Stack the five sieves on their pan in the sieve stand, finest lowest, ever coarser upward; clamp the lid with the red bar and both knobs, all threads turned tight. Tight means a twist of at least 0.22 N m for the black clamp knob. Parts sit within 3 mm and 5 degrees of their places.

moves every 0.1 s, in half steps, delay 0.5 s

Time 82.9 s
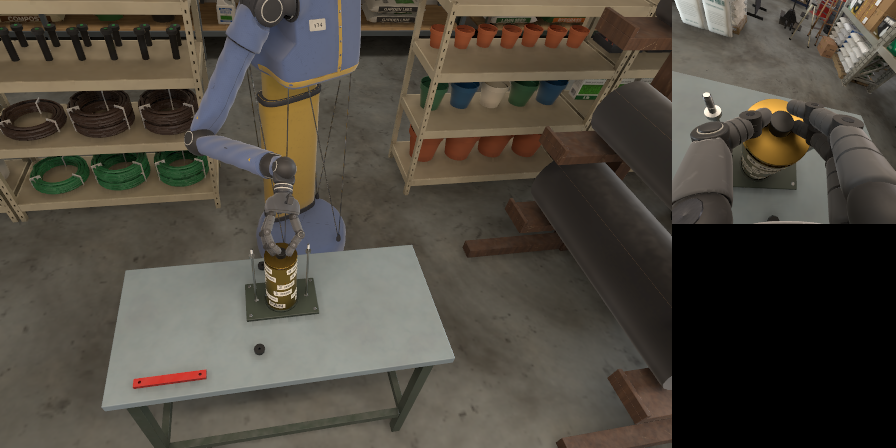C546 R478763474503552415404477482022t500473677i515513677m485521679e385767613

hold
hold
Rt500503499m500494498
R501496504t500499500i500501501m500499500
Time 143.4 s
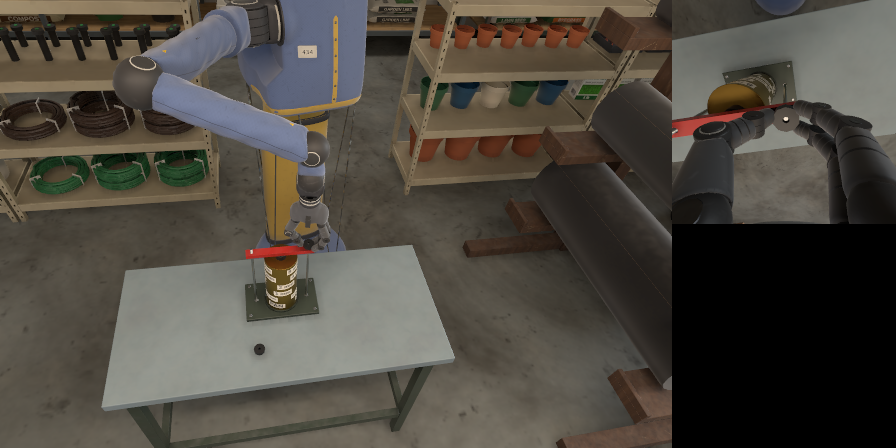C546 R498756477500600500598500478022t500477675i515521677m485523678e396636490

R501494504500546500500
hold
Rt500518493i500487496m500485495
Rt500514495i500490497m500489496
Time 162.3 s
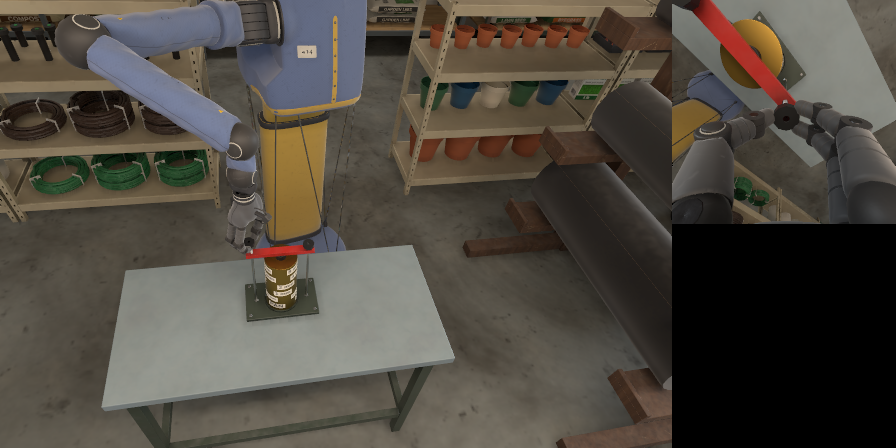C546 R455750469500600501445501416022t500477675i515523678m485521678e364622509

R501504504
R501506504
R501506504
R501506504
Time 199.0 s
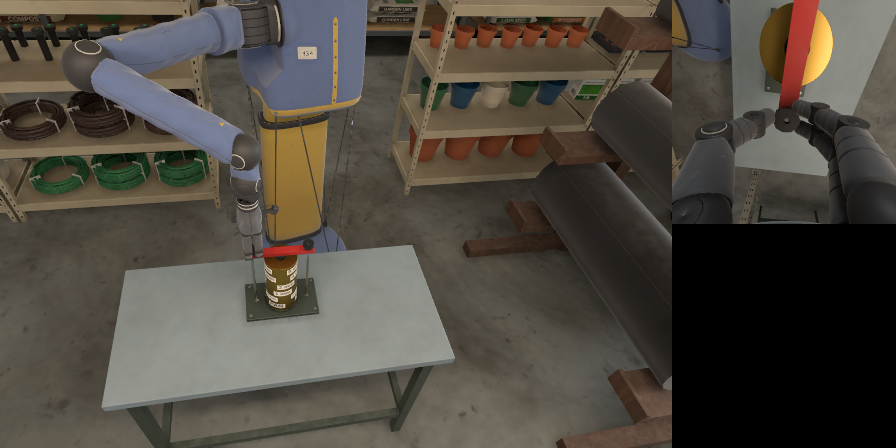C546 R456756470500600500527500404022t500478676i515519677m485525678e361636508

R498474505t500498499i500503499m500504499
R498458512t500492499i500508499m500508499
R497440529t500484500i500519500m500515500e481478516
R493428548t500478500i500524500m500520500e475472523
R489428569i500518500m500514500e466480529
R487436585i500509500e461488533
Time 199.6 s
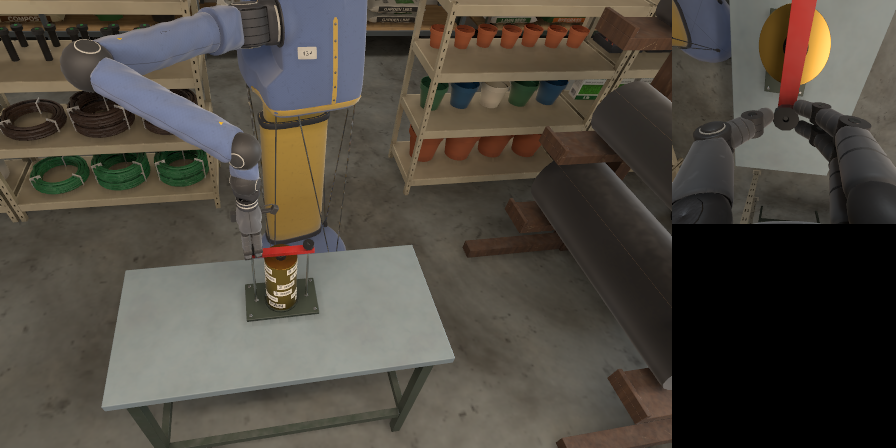C546 R456755470500600500526500403028t500475677i515523678m485527678e360635508

R486446594e460492533
R483456593e464490534
R486466583e470478532
R490476571e481464527
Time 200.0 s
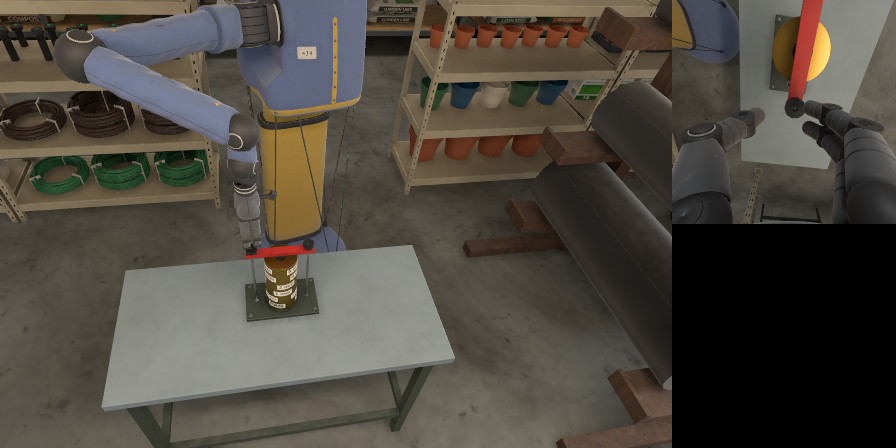C546 R454742477500600499525499403064t500457676i515542678m485544678e354630513

R496482553e489462522
R498488538e487484516
R499492520e488502509
R499496509e491506506
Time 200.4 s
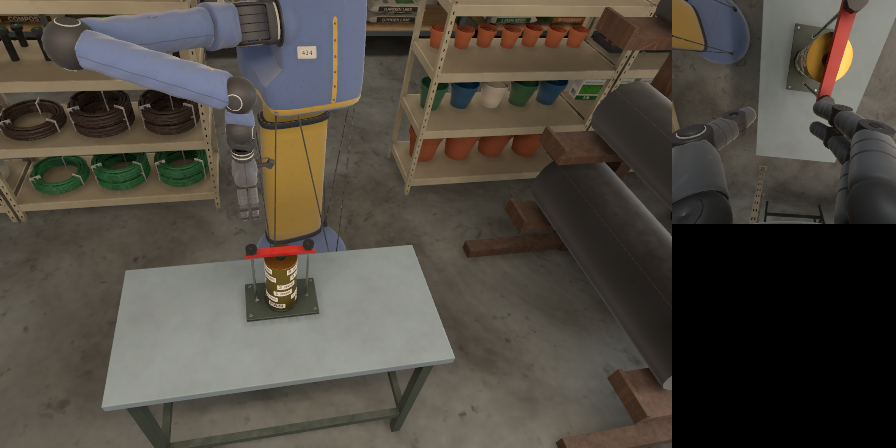C546 R450731496501600499525499403074t500451676i515548678m485548678e346626521

Re495504504
hold
hold
hold
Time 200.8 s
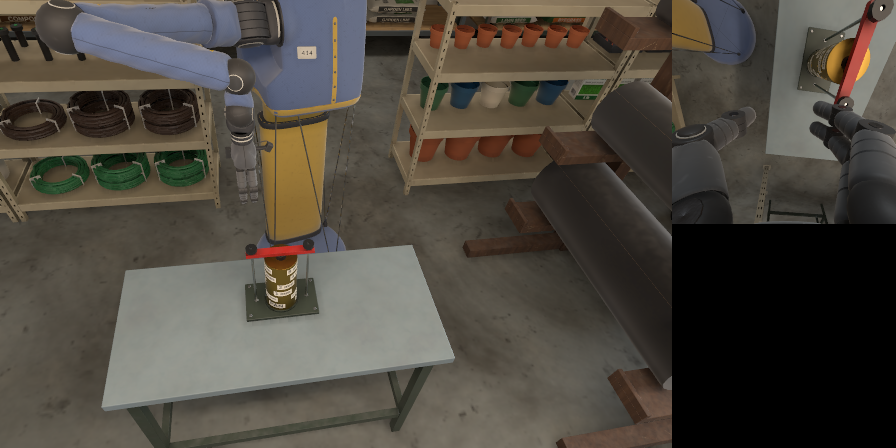C546 R449728506500600499526499403074t500451676i515548678m485548678e345620523

hold
hold
hold
hold
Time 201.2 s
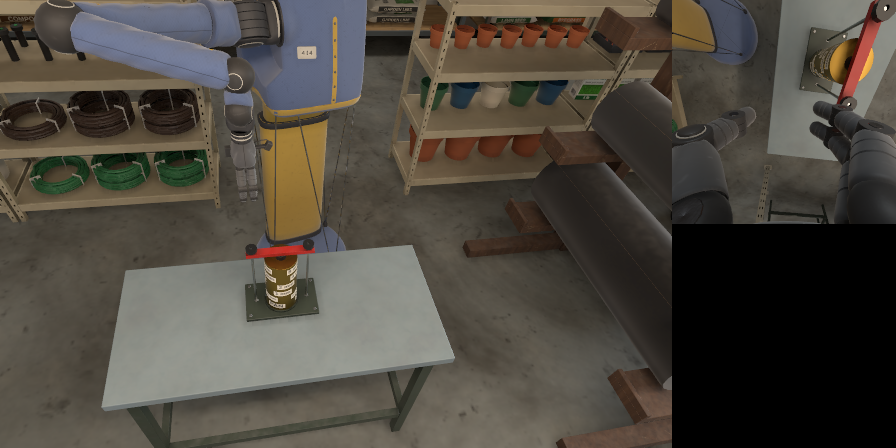C546 R448728506500600500526500403074t500451676i515548678m485548678e345620524

hold
hold
hold
hold
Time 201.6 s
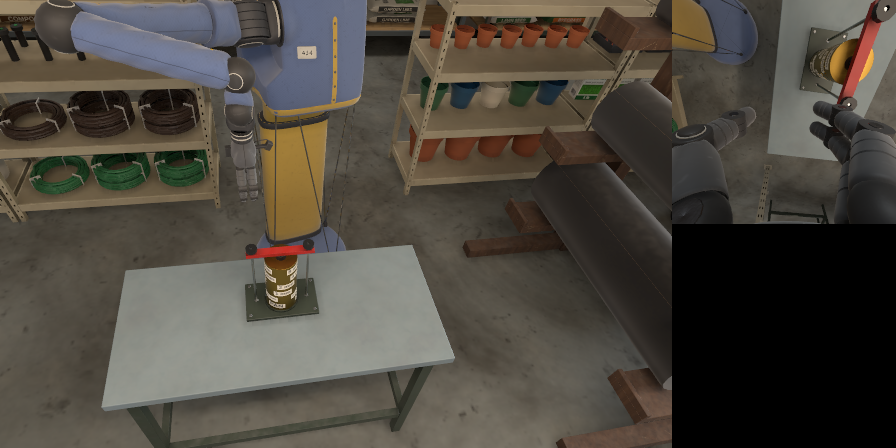C546 R448728506500600500526500403074t500451676i515548678m485548678e345620523

hold
hold
hold
hold
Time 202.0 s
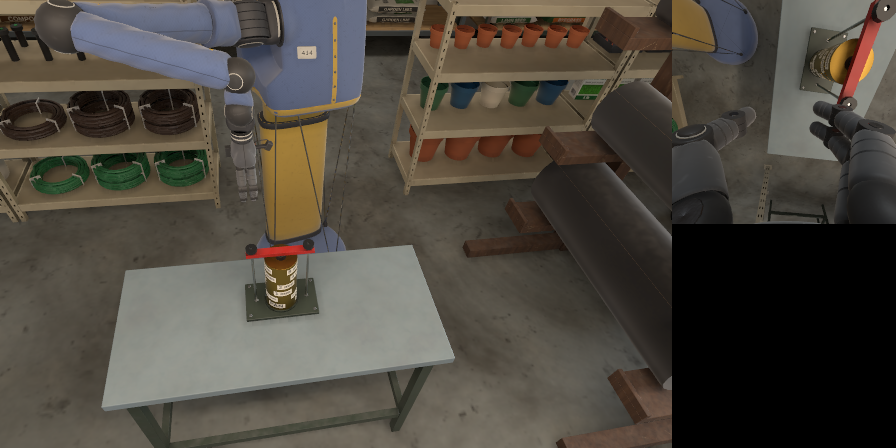C546 R448728506500600500526500403074t500451676i515548678m485548678e345620523

done
